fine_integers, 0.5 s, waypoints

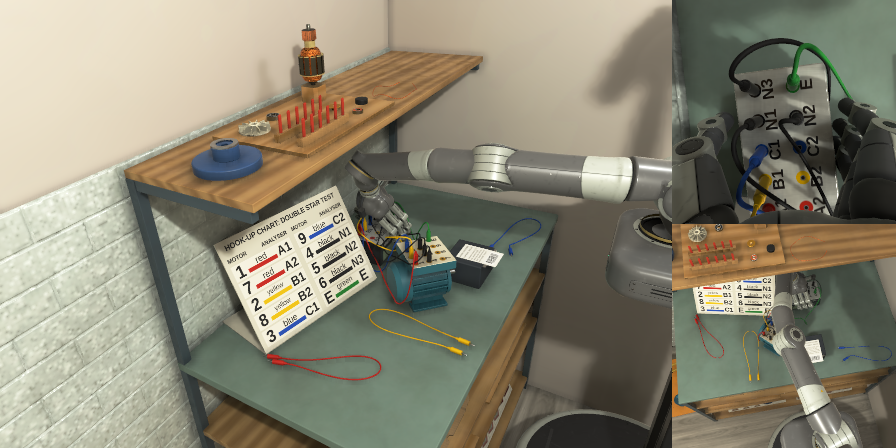R 819 -93 67, 0 -40 -92, -98 16 -7, 138, tips 0 -82 176, 30 80 178, 0 79 178, -30 80 178. Base. Camera 160 1200 910, 47 -73 -49, -86 -51 -6
81887,-9298,6691,18205,-21847,4594,13759,0,-8166,17587,3034,7970,17798,0,7923,17794,-3034,7981,17783,0,0,0

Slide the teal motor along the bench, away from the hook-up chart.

79736,-5019,16123,21002,-18754,10062,13759,0,-8201,17587,3034,7963,17787,0,7933,17784,-3034,8005,17776,-1,0,0
